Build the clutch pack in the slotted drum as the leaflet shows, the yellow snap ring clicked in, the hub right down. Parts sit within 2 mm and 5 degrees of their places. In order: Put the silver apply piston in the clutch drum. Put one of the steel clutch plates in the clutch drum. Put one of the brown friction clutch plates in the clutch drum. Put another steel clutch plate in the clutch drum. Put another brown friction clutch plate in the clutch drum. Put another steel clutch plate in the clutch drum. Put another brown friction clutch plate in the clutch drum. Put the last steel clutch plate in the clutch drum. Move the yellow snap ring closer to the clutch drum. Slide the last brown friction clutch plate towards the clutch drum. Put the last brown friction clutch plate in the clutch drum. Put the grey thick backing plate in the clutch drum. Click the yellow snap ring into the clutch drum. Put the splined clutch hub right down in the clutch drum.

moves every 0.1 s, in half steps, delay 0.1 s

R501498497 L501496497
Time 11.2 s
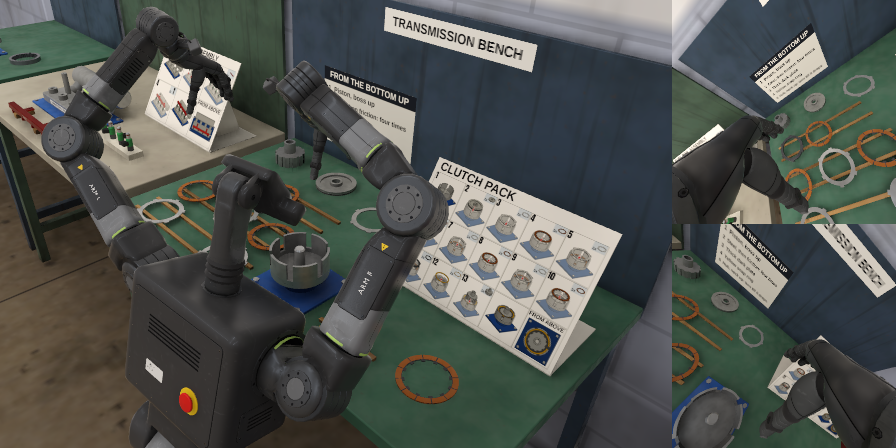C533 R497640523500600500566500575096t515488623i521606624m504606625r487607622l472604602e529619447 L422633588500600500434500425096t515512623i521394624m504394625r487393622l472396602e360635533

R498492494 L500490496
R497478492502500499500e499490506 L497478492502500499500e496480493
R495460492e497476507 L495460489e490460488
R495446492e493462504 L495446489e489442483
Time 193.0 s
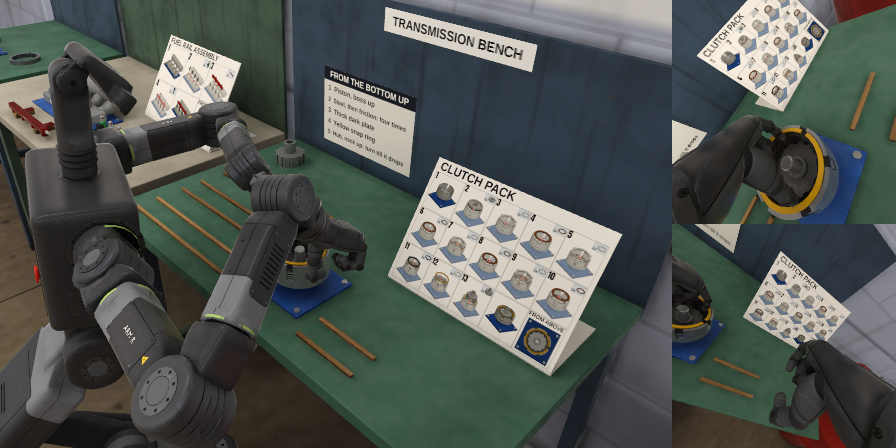C533 R498655451500600501581500559020t517522607i517571608m506544574r490541566l479539560e453643372 L480688516501600498401500483052t504503624i519411626m506460564r491463559l479462554e426647588

Lt511499501i496503500m500497510r499497507l500499506
Lt511493501
Lt509492500
Lt503493500i498501500
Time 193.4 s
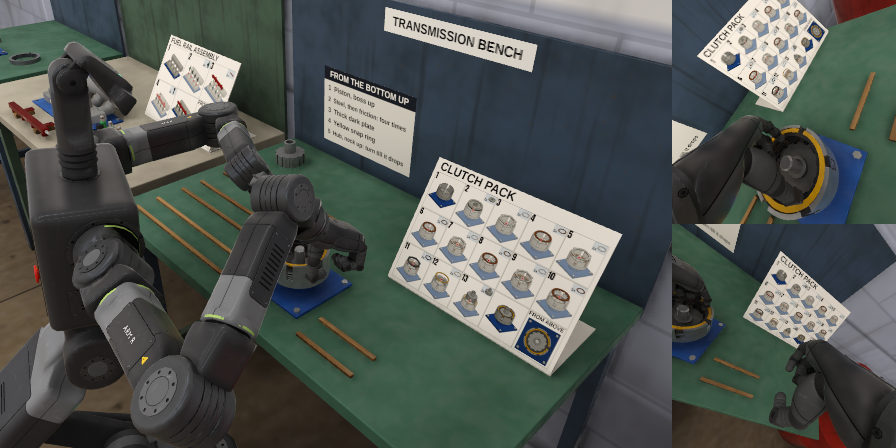C533 R498655451500600501581500559020t517522607i517571608m506544574r490541566l479539560e453643372 L480688516500600498401500484050t514499625i516412625m506457573r490460565l479461560e426647588

L499502502t502482501i501521499m501499499r500499499l500499499
Lt502462495i503540491m501500497r500500497l501500497
Lt503454489i505545486l501500497
Lt500511499i499481501m500500502r500500502l500500501
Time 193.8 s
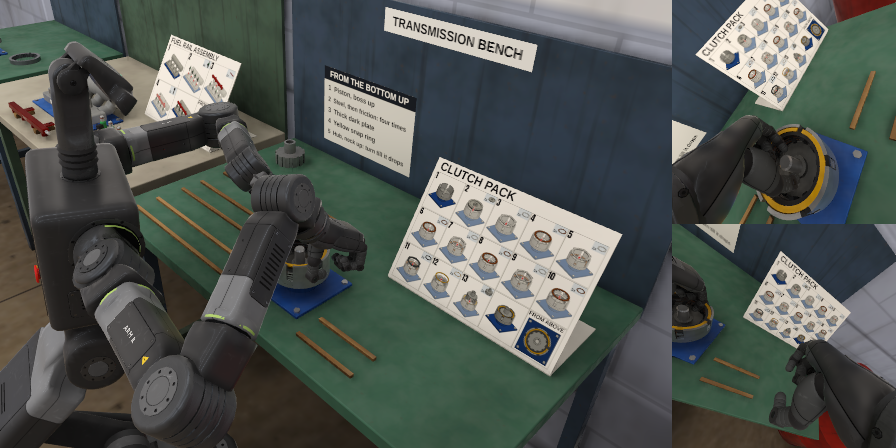C533 R498655451500600501581500559020t517522607i517571608m506544574r490541566l479539560e453643372 L480689516500600498401500484008t516472623i517441621m507457571r490460563l479461557e426647588

Lt498524501i498468504m500500502r500500502l500500502
Lt498529501i498462503r500500502
Lt499513500i499487500m500500501r500500501
Lt500501500i500500499
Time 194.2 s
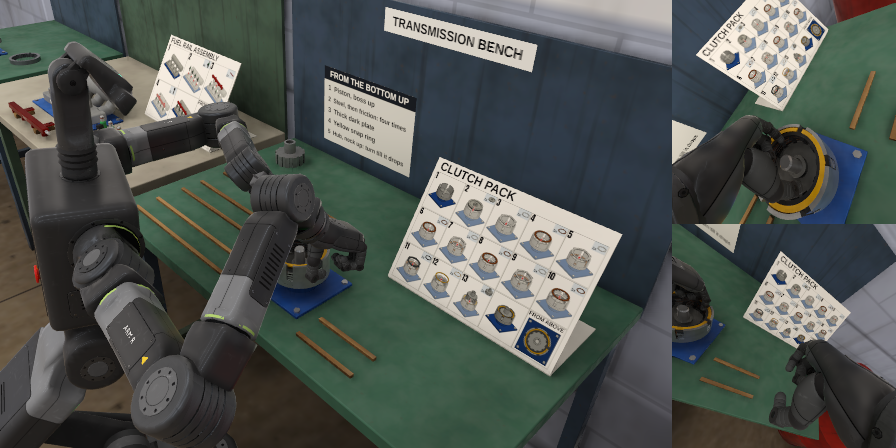C533 R498655451500600501581500559020t517522607i517571608m506544574r490541566l479539560e453643372 L480689517500600498401500484048t515496624i515411625m507457573r490460566l479461559e426647588

L499494502i500502500
L497488501t500497500
L495484504501500498500
L492484504504500498500i500501500
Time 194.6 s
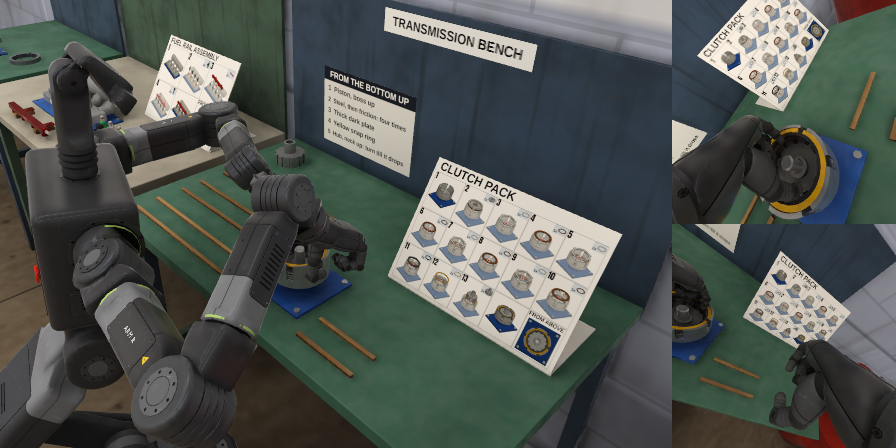C533 R498655451500600501581500559020t517522607i517571608m506544574r490541566l479539560e453643372 L479687517500600499401500483044t515493624i515413625m507457574r490460566l479461559e426646588

L491488503
hold
hold
hold
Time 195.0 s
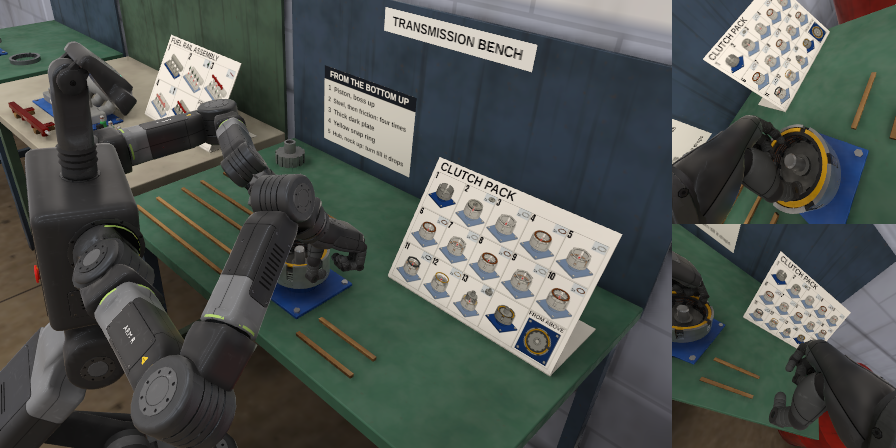C533 R498655451500600501581500559020t517522607i517571608m506544574r490541566l479539560e453643372 L479686517501600500401501483043t515493624i515413625m507457574r490460566l479461559e426645588

Lt500506500i500494500
Lt500511500i500488500
Lt500512500i500488500
hold
hold
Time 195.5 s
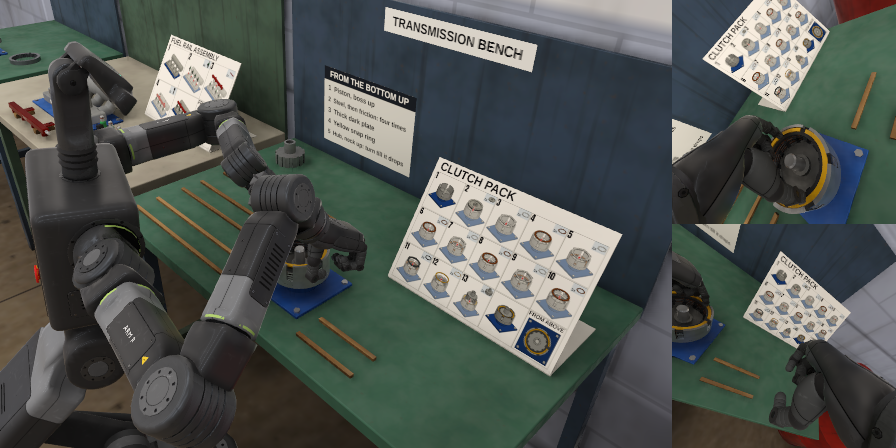C533 R498655451500600501581500559020t517522607i517571608m506544574r490541566l479539560e453643372 L479686517501600500401501483063t515506624i515400625m507457574r490460566l479461559e426645588

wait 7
L499502502
L499506502
L498512503
L496516502
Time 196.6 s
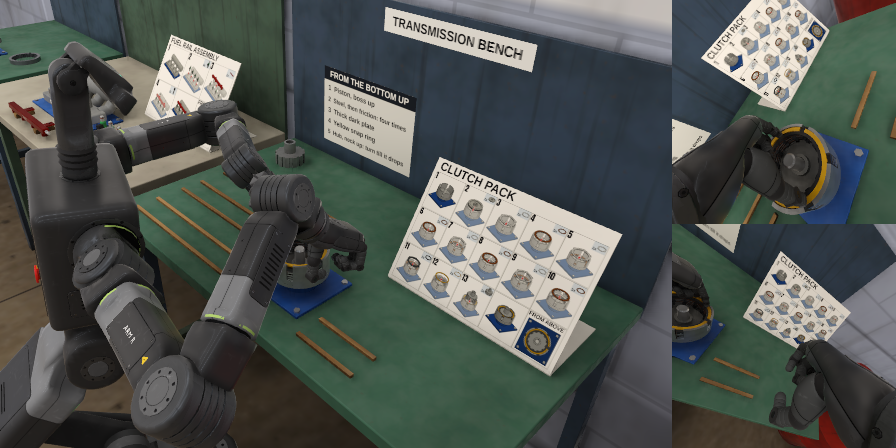C533 R498655451500600501581500559020t517522607i517571608m506544574r490541566l479539560e453643372 L479687517501600500401501483063t515506624i515400625m507457574r490460566l479461559e426646588

L497518501
L497522501
L497524501
hold
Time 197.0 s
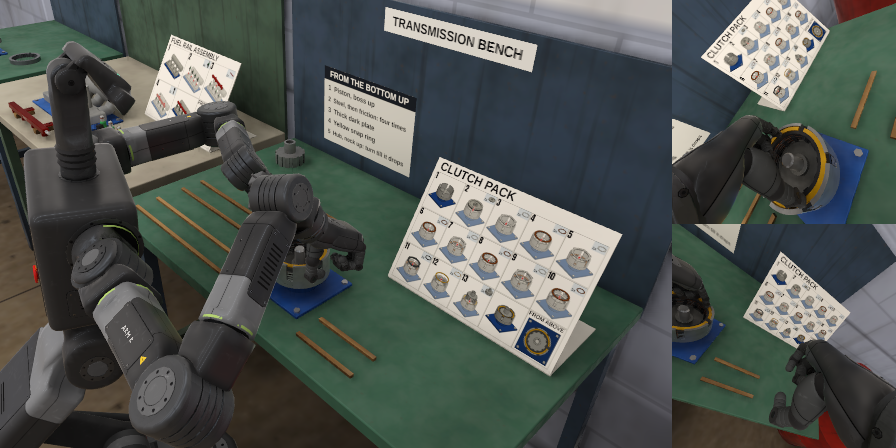C533 R498655451500600501581500559020t517522607i517571608m506544574r490541566l479539560e453643372 L479688517502600500401502483064t514507624i514400625m507457574r490460566l479461559e426647588

Lt502499500
L498522503i502501501
hold
Lt503498501i502502501
hold
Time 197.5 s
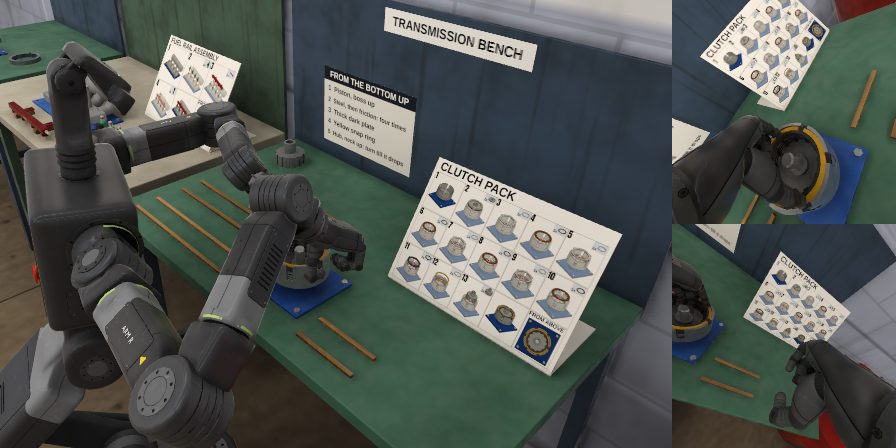C533 R498655451500600501581500559020t517522607i517571608m506544574r490541566l479539560e453643372 L479688517501600500401501483063t514507624i514400626m507457574r490460566l479461559e426647588

L497518501
L497510501t502496501i501500500
L497496501t501489502i501507502m500500499r500500499l500500499
L497478501t501482503i501515503m500500497r500500497l500500497
L499468502t501477502i500519502l501500497
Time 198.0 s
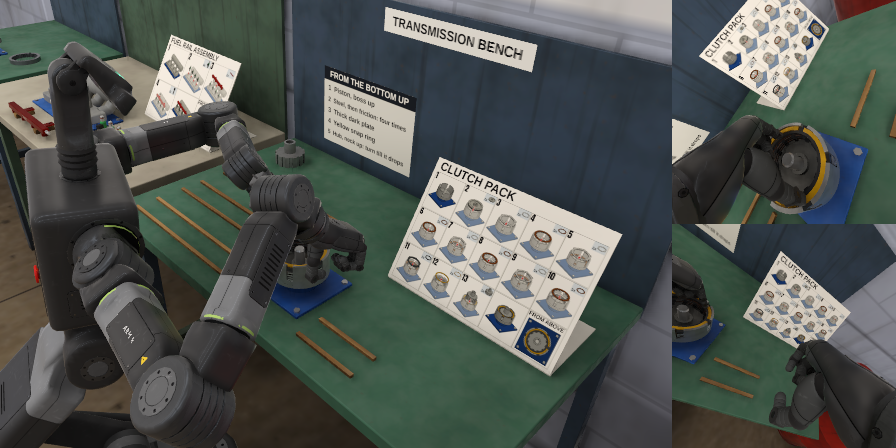C533 R498655451500600501581500559020t517522607i517571608m506544574r490541566l479539560e453643372 L479686517500600500401500483052t515499626i515407627m507457573r490460565l479461558e426646588

L498468503t500484501i500513501m500500497r500500497
L496480502t500492500m500500497r500500497l501499498
Lt500521498i500481497m500500503r500500502l500500502
Lr500499503
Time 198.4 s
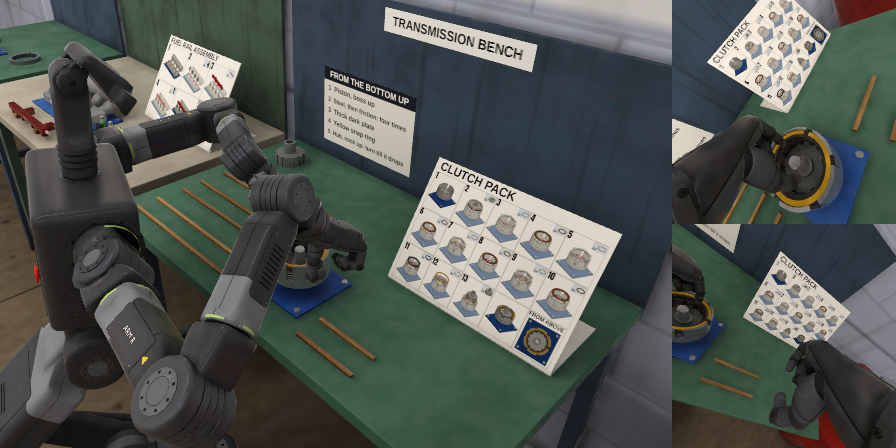C533 R498655451500600501581500559020t517522607i517571608m506544574r490541566l479539560e453643372 L478682517501600500401501483035t515487627i515417628m507457570r490460562l479460556e426644588

Ll500501504
Lr500500502l500500502
Lt500502499m500500501
Lt500502499i502497500m499499512
Lt500504499i505495499m498488533
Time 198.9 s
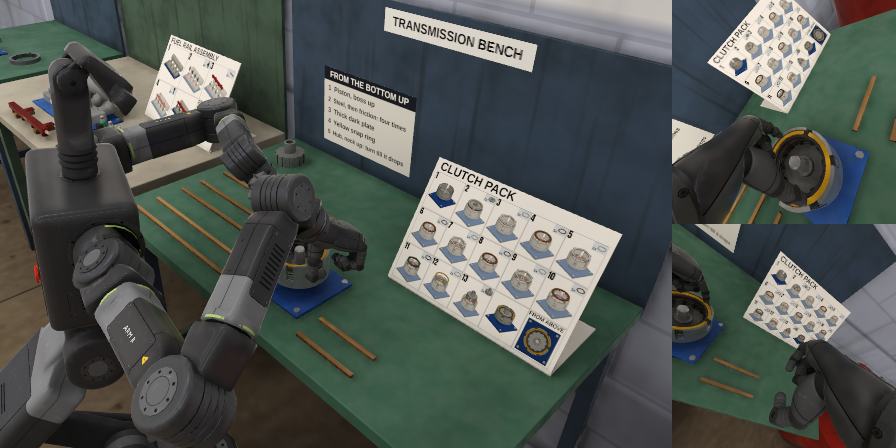C533 R498655451500600501581500559020t517522607i517571608m506544574r490541566l479539560e453643372 L479682517501600500401501483062t515506625i515401625m507457575r490460566l479461560e426644588

Lt500506499i507494499m499458547
Lt500505499i506496499m500445539
Lm502450518
Lm501471503
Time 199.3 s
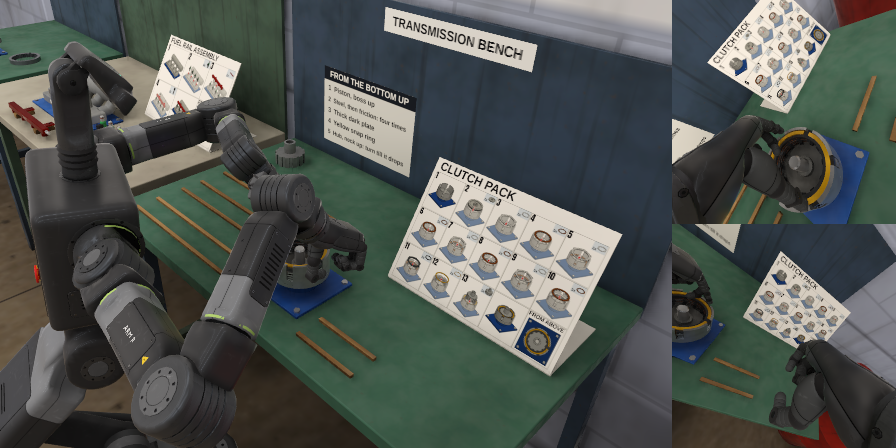C533 R498655451500600501581500559020t517522607i517571608m506544574r490541566l479539560e453643372 L479682517501600500401501483093t515512623i523395624m505412626r490460566l479461560e426644588

Lm501488499
Lm500496499
L497498508t500495501i500509501m500506499
L496498519t500489501i500515501m500512499
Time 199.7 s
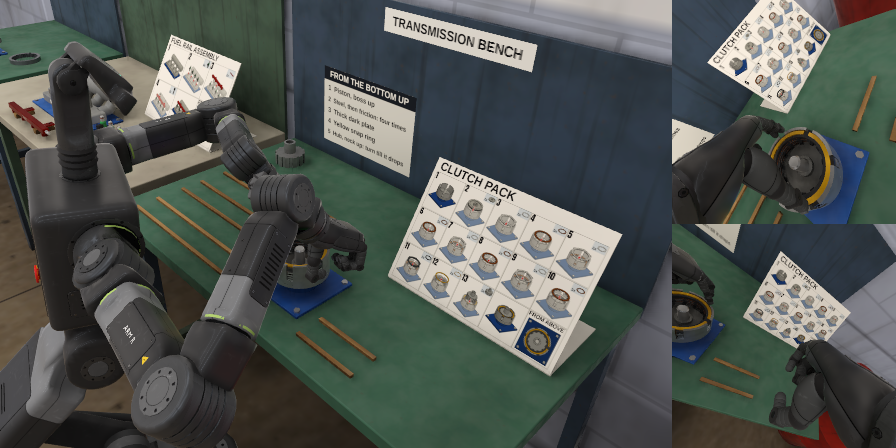C533 R498655451500600501581500559020t517522607i517571608m506544574r490541566l479539560e453643372 L479682517501600500401501483096t515512623i523395624m506394625r490460566l479461560e426644588

L495498543500498500500t500488501i500514501m500512500e478494528
L491500569500496500500t500487500i501512500m500513500
L487500596500494500500t500488500i501505500m500512500
L485500609498494499500t500494500i500504500m500505500
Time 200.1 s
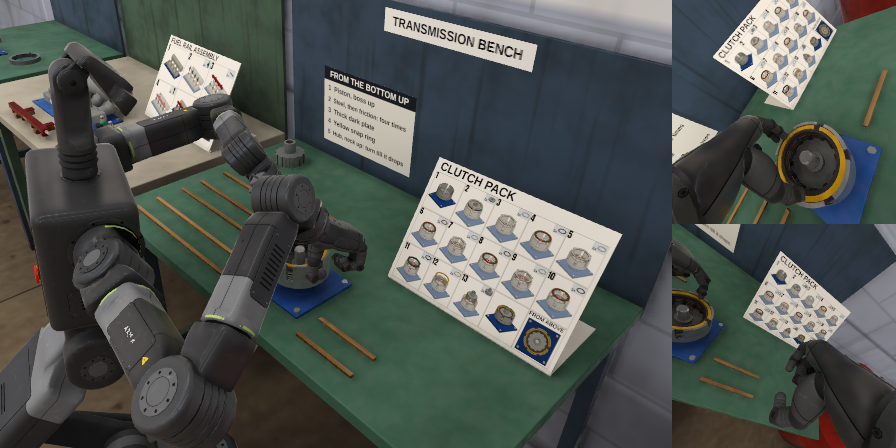C533 R498655451500600501581500559020t517522607i517571608m506544574r490541566l479539560e453643372 L478682527501600500402501482071t515497624i524413626m506410625r490460566l479461560e418644597

L485498616500494500500t500495500i500503500m500505500
L484500618500494500500t500488500i499507500m500505500r500500499l500500499e416506566
L485500616500494500500t500498500i500501500m500502500r500499500l501500500
L487500617500494500500t500489499i500506499m500506499r500500499l500500499
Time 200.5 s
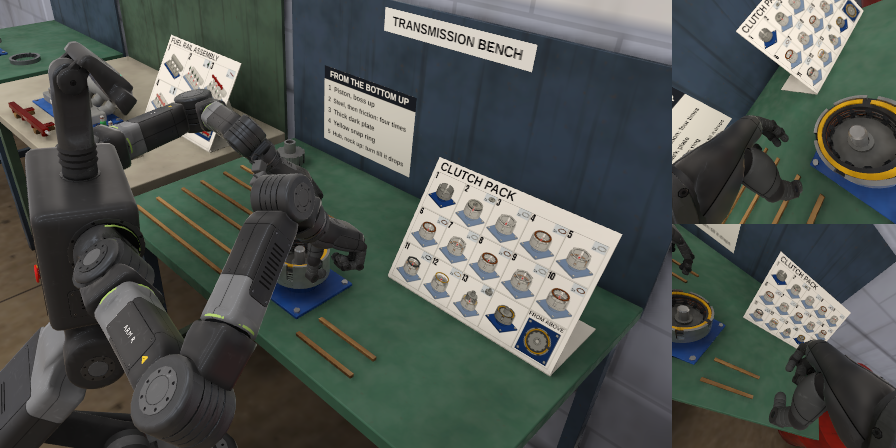C533 R498655451500600501581500559020t517522607i517571608m506544574r490541566l479539560e453643372 L475683551501600500403501477054t515487624i523418626m506417625r490460566l479461559e401646611

L486500619500492500500t500504500i500498500m500499500r500500501l500500501
L485500621500492500500
L485500621500494500500
L486500619500494500500e428500523
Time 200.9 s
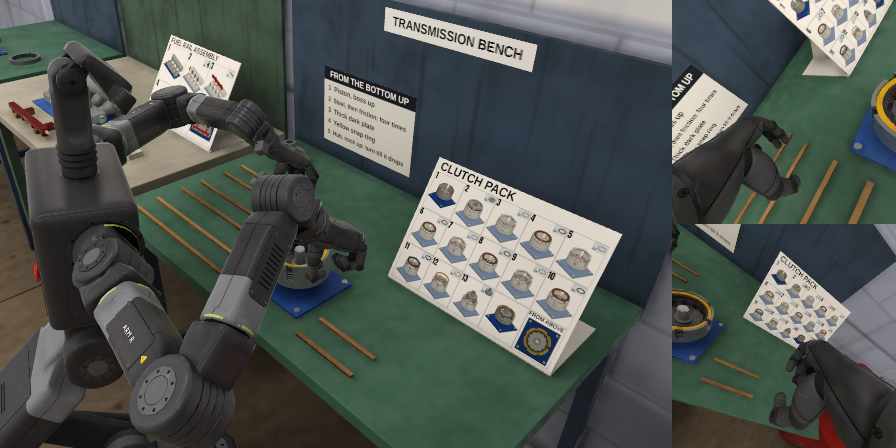C533 R498655451500600501581500559020t517522607i517571608m506544574r490541566l479539560e453643372 L472683575501600500404501473056t515488624i523417625m506417625r490460566l478461560e385649618

L487500617500494500500e437498517
L487500617500494500500l500500499e442500513
L487498617500494500500
L486498619500492500500
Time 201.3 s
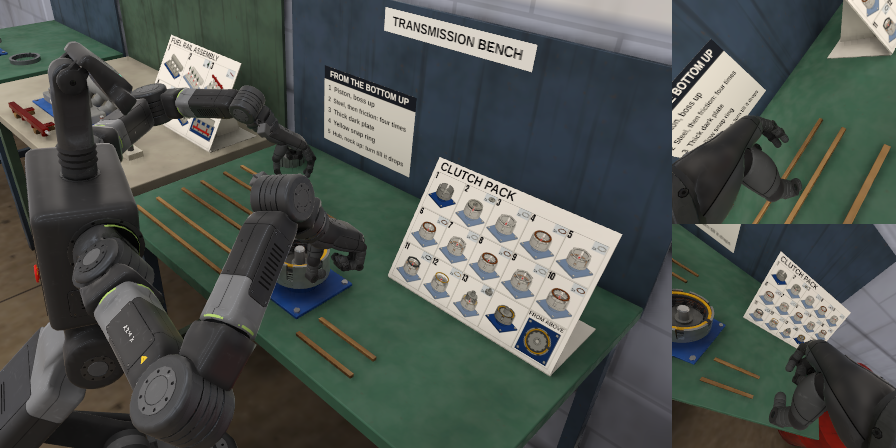C533 R498655451500600501581500559020t517522607i517571608m506544574r490541566l479539560e453643372 L469683599501600500405501469058t515489624i523417626m506417625r490460566l478461560e372649621

L485500616500492500500
L484502618502492501500
L486500619502494501500
L486498619501494498500e484496501
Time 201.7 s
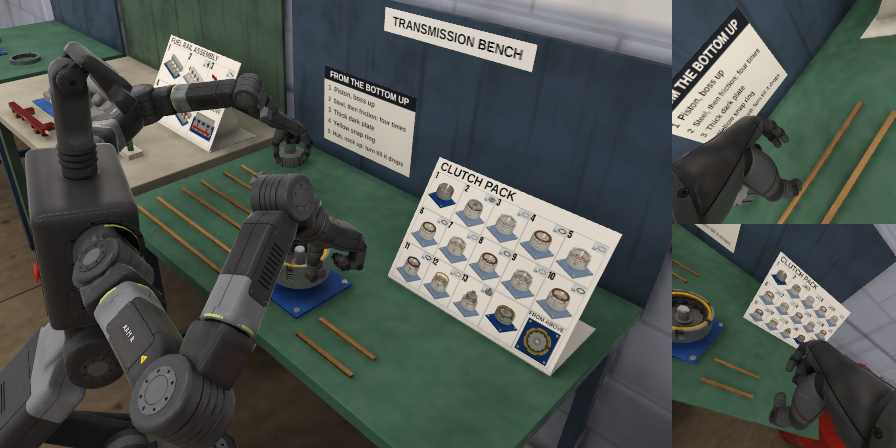C533 R498655451500600501581500559020t517522607i517571608m506544574r490541566l479539560e453643372 L467684624500600500407500464058t515490624i523417626m506417625r490460566l478461559e366650622

L487500617501494498500
L485500616500492500500
L487500613500494500500
L487500613503494499500
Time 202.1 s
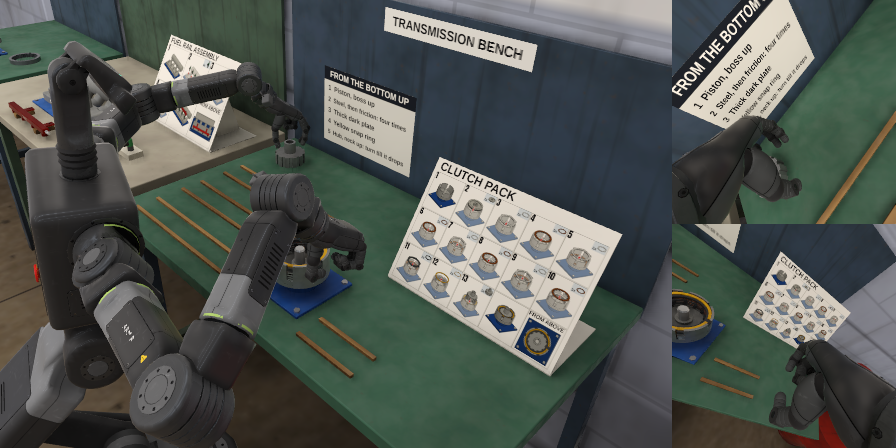C533 R498655451500600501581500559020t517522607i517571608m506544574r490541566l479539560e453643372 L464684648500600499408500460058t515490624i523417626m506417625r490460566l478461559e367650622

L489504604503494499500
L490510588500494500500
L492514560500496500500
L494518533
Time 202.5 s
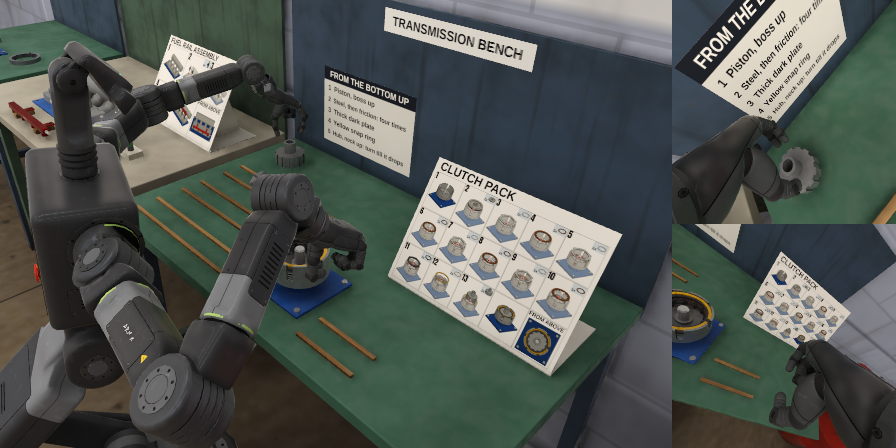C533 R498655451500600501581500559020t517522607i517571608m506544574r490541566l479539560e453643372 L462686668500600499410499456058t515490624i523417626m506417625r490460566l478461559e373650621

L498514510
L499506502
hold
hold
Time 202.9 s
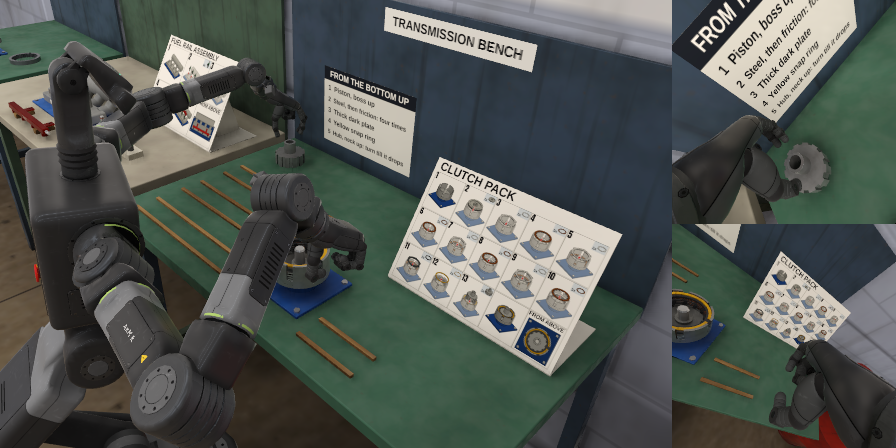C533 R498655451500600501581500559020t517522607i517571608m506544574r490541566l479539560e453643372 L461688671500600500410500456058t515490624i523417626m506417625r490460566l478461559e374651621

hold
hold
hold
L499498497
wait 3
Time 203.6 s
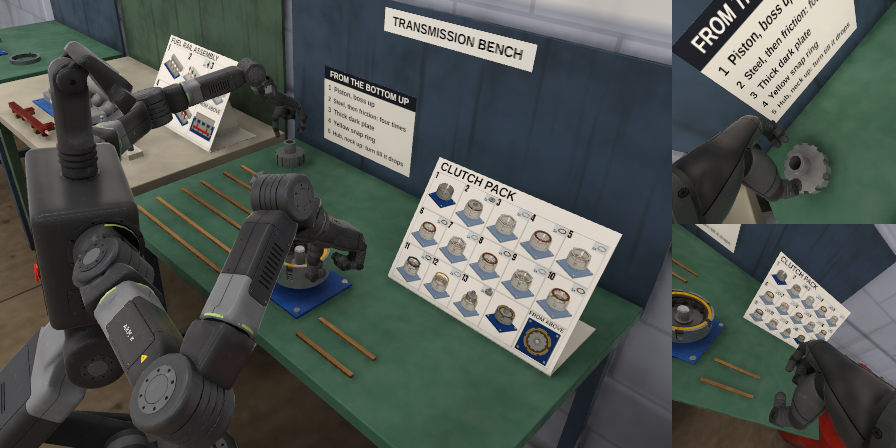C533 R498655451500600501581500559020t517522607i517571608m506544574r490541566l479539560e453643372 L461688671500600500410500456058t515490624i523417626m506417625r490460566l478461559e374651621

L499504502
L499514502
L501530503e498506499
L501544503
L499546502
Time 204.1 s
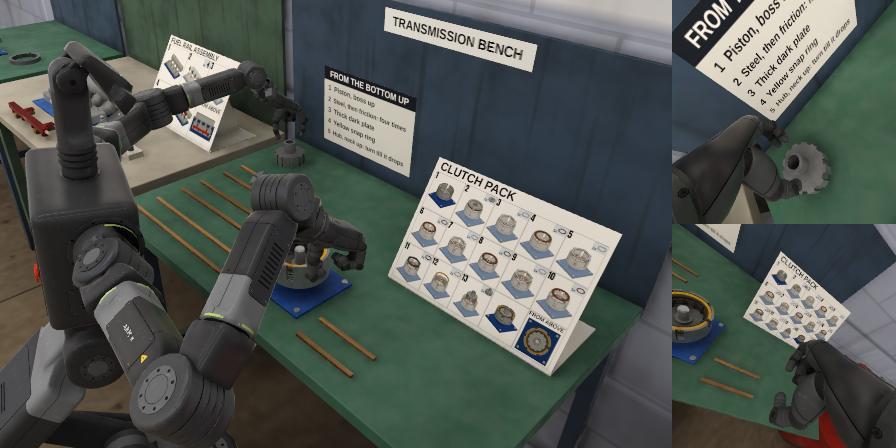C533 R498655451500600501581500559020t517522607i517571608m506544574r490541566l479539560e453643372 L462693671500600500410500456058t515490624i523417626m506417625r490460566l478461559e374653621

L498542499
L498528499
L498516499
L498506499
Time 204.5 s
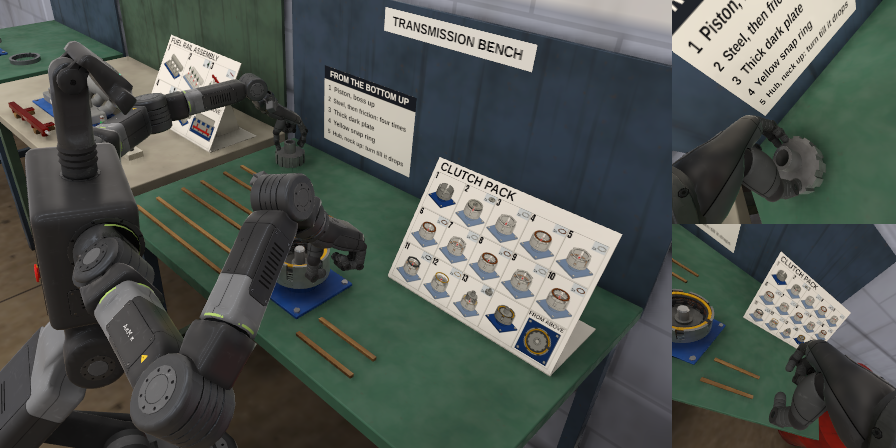C533 R498655451500600501581500559020t517522607i517571608m506544574r490541566l479539560e453643372 L462701672500600500410500456058t515490624i523417626m506417625r490460566l478461559e374655621

hold
hold
hold
Lt500494500i500505500m500505500
Lt500489500i500511500m500511500
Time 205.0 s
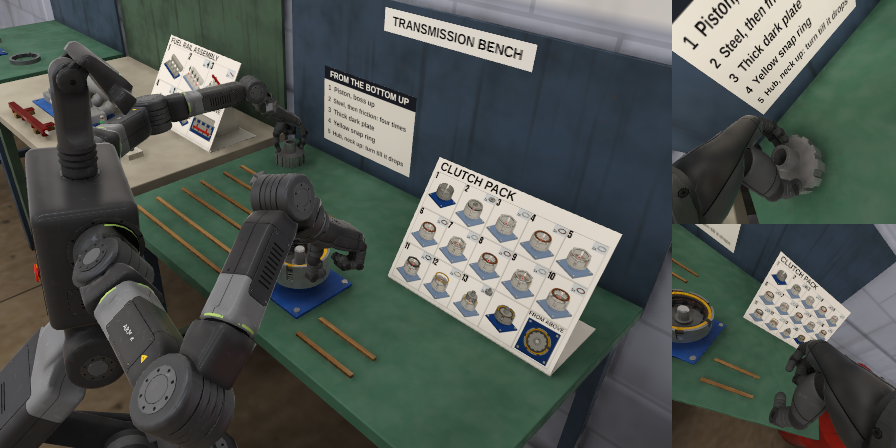C533 R498655451500600501581500559020t517522607i517571608m506544574r490541566l479539560e453643372 L462701671500600500410500456056t515489624i523417626m506418625r490460566l478461559e374656621

Lt500488500i500512500m500512500
Lt500489500i500512500m500512500
Lt500490500i500511500m500511500
Lt500491500i500506500m500499500
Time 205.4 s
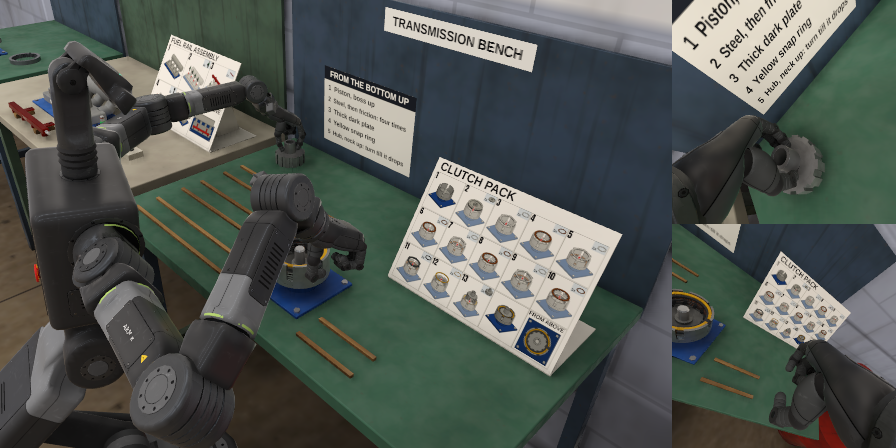C533 R498655451500600501581500559020t517522607i517571608m506544574r490541566l479539560e453643372 L462701672500600500410500456031t515476625i524431626m506430626r490460566l478461559e374656621

Lt500493498i500504498m500504498r500500499
Lt502479493i499510496m500510495r500500497l501500498
Lt502477492i498512496m500513495
Lr500500497l501499497
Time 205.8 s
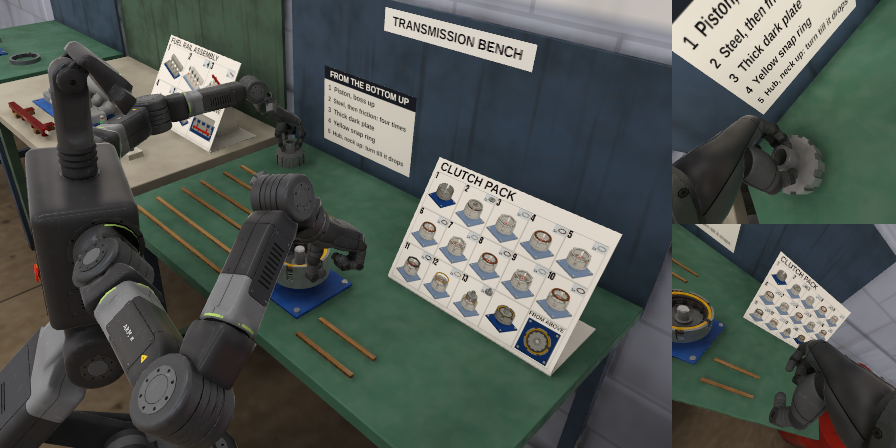C533 R498655451500600501581500559020t517522607i517571608m506544574r490541566l479539560e453643372 L462701671500600500410500456028t516474624i524432625m507430625r490460564l479461558e374656621

Lt502476492i498515496m499514495r500500497
Lr500500497l501500498
Lm499514496r500500497l500500498
hold
Lr500500497l500500498
